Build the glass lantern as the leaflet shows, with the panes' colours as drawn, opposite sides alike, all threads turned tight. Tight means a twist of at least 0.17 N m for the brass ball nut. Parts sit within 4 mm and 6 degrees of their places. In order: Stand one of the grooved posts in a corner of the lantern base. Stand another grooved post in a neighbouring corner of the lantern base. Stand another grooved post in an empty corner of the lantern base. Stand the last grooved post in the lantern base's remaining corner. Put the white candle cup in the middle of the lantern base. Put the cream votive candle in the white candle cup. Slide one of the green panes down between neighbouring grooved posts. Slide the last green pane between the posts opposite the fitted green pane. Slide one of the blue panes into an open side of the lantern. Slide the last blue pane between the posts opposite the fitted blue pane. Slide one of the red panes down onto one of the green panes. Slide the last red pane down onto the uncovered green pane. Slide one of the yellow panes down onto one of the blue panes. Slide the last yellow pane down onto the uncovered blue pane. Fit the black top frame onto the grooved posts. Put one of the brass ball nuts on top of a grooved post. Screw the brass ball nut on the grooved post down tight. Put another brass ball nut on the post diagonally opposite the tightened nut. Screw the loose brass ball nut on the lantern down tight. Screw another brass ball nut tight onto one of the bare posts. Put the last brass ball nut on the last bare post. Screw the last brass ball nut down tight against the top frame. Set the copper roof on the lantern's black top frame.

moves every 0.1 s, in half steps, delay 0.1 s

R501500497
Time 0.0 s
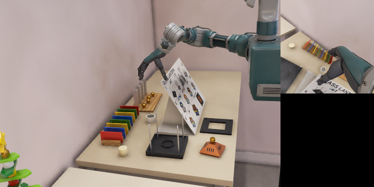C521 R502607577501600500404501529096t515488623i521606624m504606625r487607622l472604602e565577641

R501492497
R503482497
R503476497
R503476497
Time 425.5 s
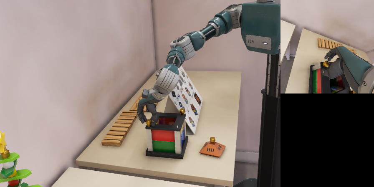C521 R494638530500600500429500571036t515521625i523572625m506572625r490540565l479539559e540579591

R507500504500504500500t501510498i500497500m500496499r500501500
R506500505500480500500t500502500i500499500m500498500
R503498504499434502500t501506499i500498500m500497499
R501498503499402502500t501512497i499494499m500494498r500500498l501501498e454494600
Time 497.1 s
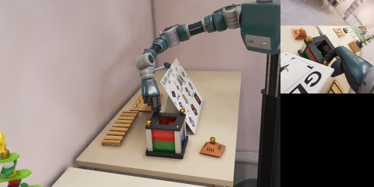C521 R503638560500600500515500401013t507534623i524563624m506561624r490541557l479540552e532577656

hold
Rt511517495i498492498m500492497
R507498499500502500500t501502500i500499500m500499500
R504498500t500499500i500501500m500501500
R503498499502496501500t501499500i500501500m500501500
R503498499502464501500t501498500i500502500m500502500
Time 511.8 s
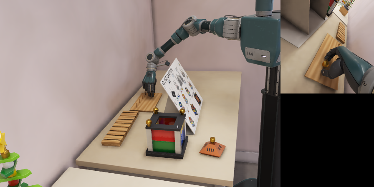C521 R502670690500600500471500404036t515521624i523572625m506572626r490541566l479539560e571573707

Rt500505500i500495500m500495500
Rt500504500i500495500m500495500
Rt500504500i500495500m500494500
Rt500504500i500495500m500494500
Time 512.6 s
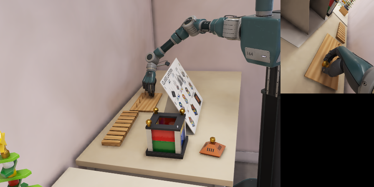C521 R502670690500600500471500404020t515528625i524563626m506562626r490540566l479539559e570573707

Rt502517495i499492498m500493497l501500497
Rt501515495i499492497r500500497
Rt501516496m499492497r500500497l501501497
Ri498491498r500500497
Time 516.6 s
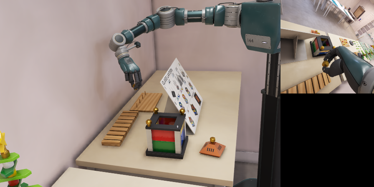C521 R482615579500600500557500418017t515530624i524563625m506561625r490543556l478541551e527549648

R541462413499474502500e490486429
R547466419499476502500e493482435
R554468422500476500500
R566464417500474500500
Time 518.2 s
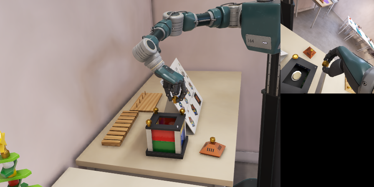C521 R522614523500600500595500467017t515530624i524563625m506561625r490543556l478541551e531551601

R510584489500494500500
R507568495
R505544498499498502500t503516495m500494499
R504520500
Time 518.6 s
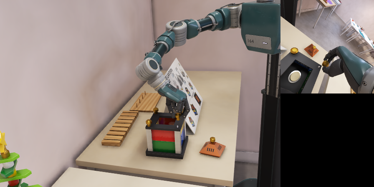C521 R524631521500600500596500472017t515530624i524563625m506561625r490543556l478541551e534562594

R504506502
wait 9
R504500502
hold
hold
hold
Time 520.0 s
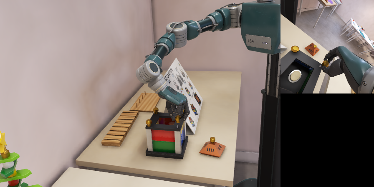C521 R524632521500600499596500472017t516530624i524563625m506561626r490543556l478541551e534563595

hold
Re504514497
Re504524497
Re504526500
Re505526498
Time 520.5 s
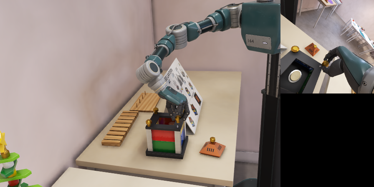C521 R524632521500600499596500472017t516530624i524563625m506561626r490543556l478541551e534565595

Rt501516495i498490497m500494497
hold
hold
R501508503
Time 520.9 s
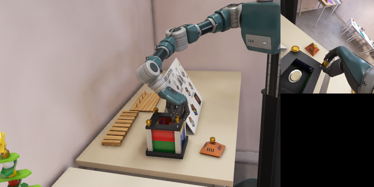C521 R524632521500600499596500472017t515530624i524563625m506561626r490543556l478541551e535568596

R500516504
R500518504
R501514503
R504512502
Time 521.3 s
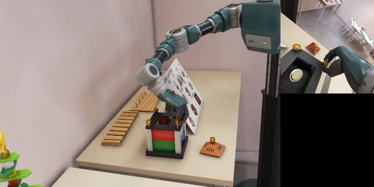C521 R523636522500600499596500472017t515530624i524563625m506561626r490543556l478541551e535570596

R504510500
hold
hold
hold
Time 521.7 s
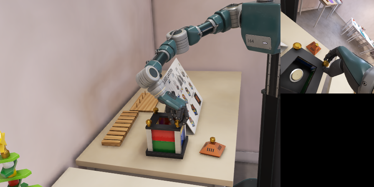C521 R523637522500600499596500472017t515530624i524563625m506561626r490543556l478541551e536571595

R504502500
hold
hold
R504502502502542501500
R504502502500580500500
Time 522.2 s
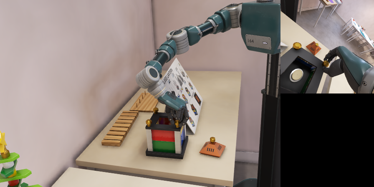C521 R523638522500600500595500469017t515529624i524562625m506561625r490543556l478541551e534571599

R505500503497564501500
R505500503498528499500
hold
hold
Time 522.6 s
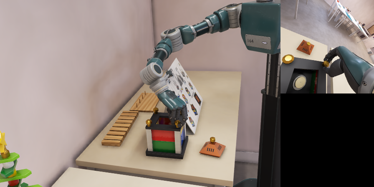C521 R523638522500600499577500436017t513530624i524562625m506562626r490543556l478541551e530572610

R504496500t505516495i498492497
R504492500
R504492500
hold
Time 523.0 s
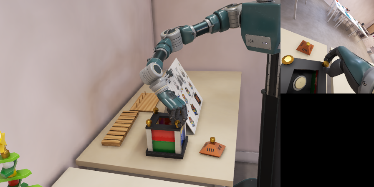C521 R523638522500600500577500436017t513530624i523562625m506561626r490543556l478541551e530572610

hold
R504496500502542501500t506522493i498489496m500491496r500501500e490486533
R503498499502584501500t506523492i498488496m500490496
R504498502500588500500t505524492e482458560
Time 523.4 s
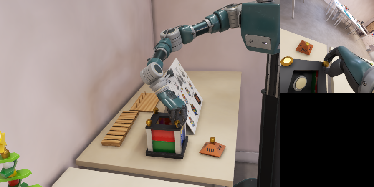C521 R523638522499600501563501422017t515530624i523562625m507561625r490543556l478541551e528569617

R504498502498574499500
R504500500500566500500e492444516
R504500500500562500500
R506500501500556500500
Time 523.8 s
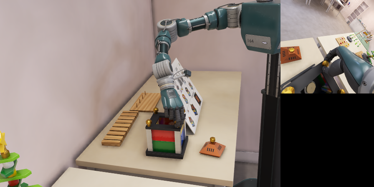C521 R522638522499600501513501401017t515530624i523563625m507561626r490543556l478541551e526557621

R506500501501552498500e499466493
R508500502501550498500
R506500501500546500500
R506500501499530502500
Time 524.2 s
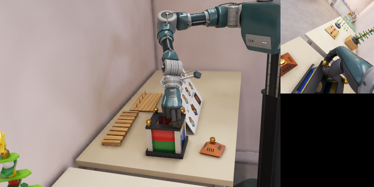C521 R522638523500600501476501403017t515531624i523563625m507561626r490543556l478541551e526553620

Re500536509
hold
hold
hold
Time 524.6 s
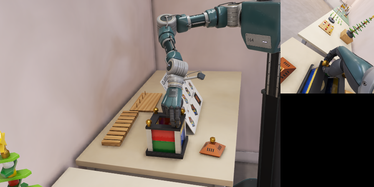C521 R522638523500600500467500406017t515531624i523563625m507561626r490543556l478541551e526557622

R506500501503536499500e503530495
R504500502503574499500
R504500502500596500500e510540464
R504500500499604502500
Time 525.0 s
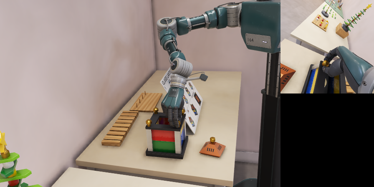C521 R522638523501600501437501422017t516531624i523564625m507561626r490543556l478541551e527563619

R504502500502610501500t502522492i499486495e521530425
R504500500502612501500
R505500498502612501500e536530410
R505502498502610501500
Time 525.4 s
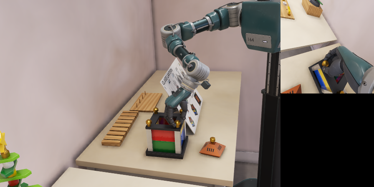C521 R523638523500600500400500490017t515531624i524563625m507561626r490543556l478541551e532569603

R504500500502582501500
R504500500502540501500
hold
hold
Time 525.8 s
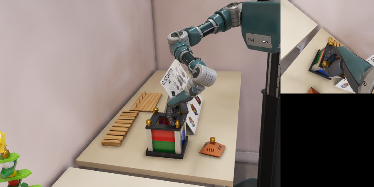C521 R523638523500600500407500537017t515530624i524562625m507561626r490543556l478541551e537573595

R503500499500502500500t503516495i498491497m499492497
R504498497500496500500t501505499i499497499m500498499
R504498497500458500500t500499500i500501500m500501500e483482525
R503498499500416500500t500499500i500501500m500501500
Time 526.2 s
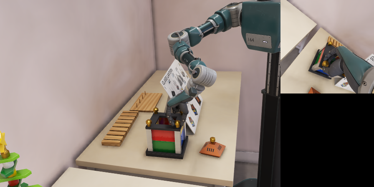C521 R523638523500600500406500533018t515530624i524564625m507562626r490543556l478541551e535572597

R503498499500394500500t500498500i500501500m500501500e462468577
R503498499500390500500t500498500i500502500m500502500
R503496499500390500500t500495500i500505500m500507500r500499502l500499501e472468584
R503498499500390500500t500496500m500507499r500498504l500499503
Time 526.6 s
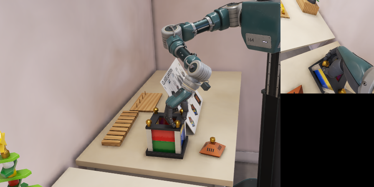C521 R523638523500600501409501459024t515527624i524566625m507565626r490543556l478541551e528565613

R502498501498400499500t500498500i499502500m500504499r500497505e485474562
R500498500498410499500r500499506l501499505e490458536
R500498500498420499500m500499500
R499496497498434499500r500500504l500500503
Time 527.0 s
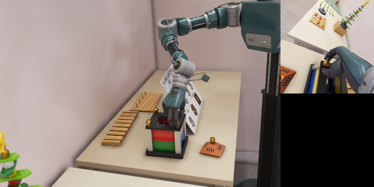C521 R523638523500600502452501412031t515524624i524569625m507571625r490540561l478540555e526560621

R500498500498444499500l500500502
R498496499497448501500
R501498498499446502500r500500501
R501498498500440500500l501500501e506566505
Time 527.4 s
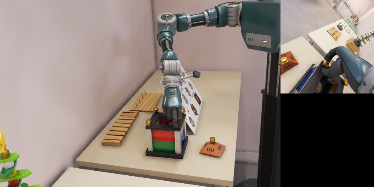C521 R523638523500600501500501400030t515524624i523569625m507570625r490540565l478539559e526557622

R503498499500436500500e511586497
R502500501500432500500t500502500i500498500m499498500e518586482
R503500499499418502500t500505500i500495500m499495500e524572449
R505502498500400500500t500505500m500495500
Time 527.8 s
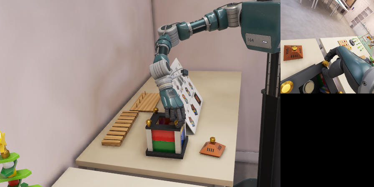C521 R522637523500600501540501408029t515525624i523569625m507569625r490540566l479539559e528570621

R505502498500392500500t500505500i501500500m500495500
R504500497501396503500t500504500i500501500m501500500
R503498499501430503500t500502500i500498500m500499500
R504496500502470501500t501510497i499493499m500495498r500500498l500500499
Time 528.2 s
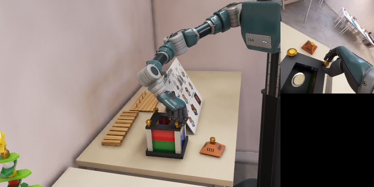C521 R523638522500600500594500465022t515529625i524567625m507565625r490540566l479539559e536575596

Rt502519493i499489497m499491496r500500497l500500497
Rt502523492i498490497m499491496r500500497
R502496501501502503500r500500497l501500497
R504496500501534503500t503520493i498490497m500491497r500500497
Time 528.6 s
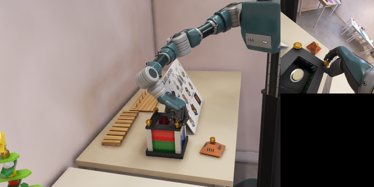C521 R523638522501600500596499471017t514531624i523563625m506563624r490540563l479540557e537575595

R504496500501576503500t503515496i499492498m500493498r500500497l500500498e464508590
R504496502500600500500t502516495r500500497l500500498
R504496502498604499500t502518494i499491497l500500498
R504496502498596499500t503520493i499490496m500491496r500501497l500501498e479488584
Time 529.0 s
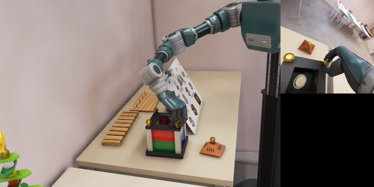C521 R523638523500600501567501426017t514531624i524564625m506563625r490540559l479540554e530576616

R504496500499584502500t503522492i498489496m500490496l500501498
R503496499499576502500
R504496500500570500500t504522492r499501499l500501499
R504496500500568500500e497490514
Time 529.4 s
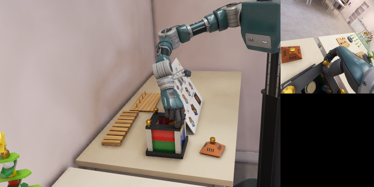C521 R523638523500600501513501401017t514531624i524563625m506563625r490541557l479541552e527571626

R504496500500568500500
R504498500500572500500r500502499
R504498500499580502500
R504496497499586502500
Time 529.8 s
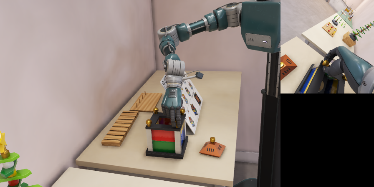C521 R523638523501600501462501408017t514532624i524564625m506563625r490543556l478541551e528573626

R504496497502596501500e513530453
R504496497502604501500
R504496497502610501500e524524415
R503496499502612501500
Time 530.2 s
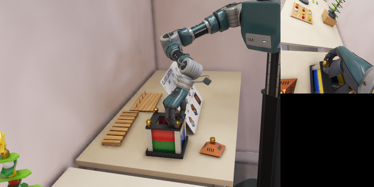C521 R523638523501600500411501455017t514531624i524564625m506562625r490543556l478542551e532580614

R503496499502610501500
R503496499502608501500t503518494i498490497m500492497
R503496499504576502500t501508498i499496499m500496499e536510431
R503496499504532502500t500499500i500501500m500501500
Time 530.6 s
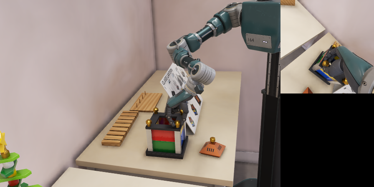C521 R523638523500600499405501531017t515531624i524564625m506562625r490543556l478541551e540585597

R502496501502474501500i500501500m500501500
R502498501500422500500t500499500i500502500m500502500
R501498503500396500500t500498500i500502500m500502500e456476583
R502500501500390500500t500496500i500504500m500504500
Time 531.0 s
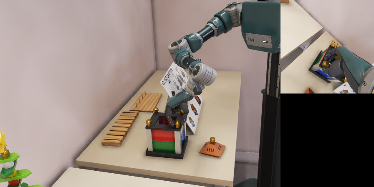C521 R523638523500600500400500502022t514528624i524566625m506565625r490543556l478541551e535582607

R502500501500390500500t500496500i500503500r500500503l501498503e467470584
R503500499500390500500r500498506l501498506
R503498499500396500500t501499500m500501500r500496505l500499504
R502498501500404500500r500498505l500500502e483456545
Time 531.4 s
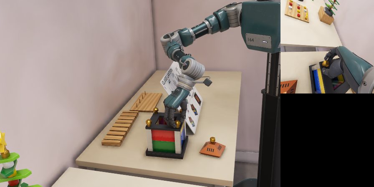C521 R523638523500600501429501429029t514525624i524569625m506568625r490542560l479539555e529576623

R500498500498412499500r500499504l500500502
R499498497498422499500r500501503
R501500498498430499500r500500502l500500502
R501498498498434499500l500500502
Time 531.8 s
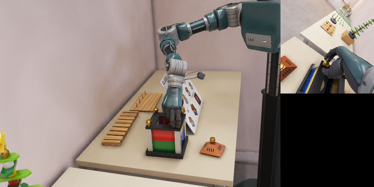C521 R523638523500600502483501401030t515524624i524569625m506569625r490540565l478539558e527569626

R500498500498434499500
R501498498499432502500
R504498497499430502500t500502500i500499500m501498500e513538466
R504498497500416500500t500505500i500495500m501495500e523552442
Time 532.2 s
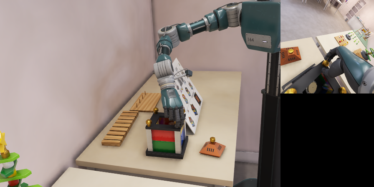C521 R523638523499600501532501405029t515525624i524569625m506569625r490540566l478539559e528574622

R503500499500400500500t500505500m500495500
R504502500500394500500t500505500i500495500m500495500
R505500498502394501500t500504500i500501500m500499500
R504500500502424501500t500505499i500497499m500498499
